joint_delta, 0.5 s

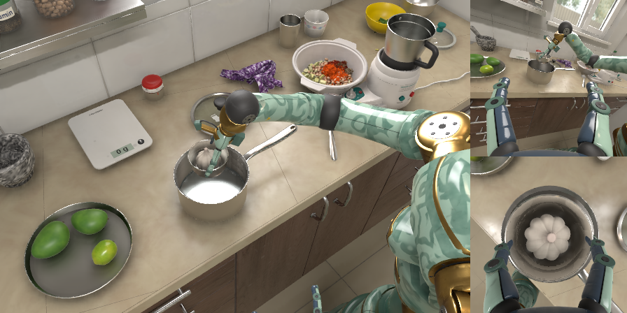R joints 61 38 -41 97 -128 98 -59, 489 -177 149, 40 5 -91, 12 -99 0, 83, tips 0 -47 96, 0 47 96. L joints -7 37 30 141 -71 62 -112, 293 158 245, 48 -87 -7, -85 -49 21, 83, tips 0 50 96, 0 -49 97. Torso joints 445. Camera 329 394 875, 11 -62 -78, -98 -18 0

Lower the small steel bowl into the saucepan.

R437509477491466422498485t500515503i500472503
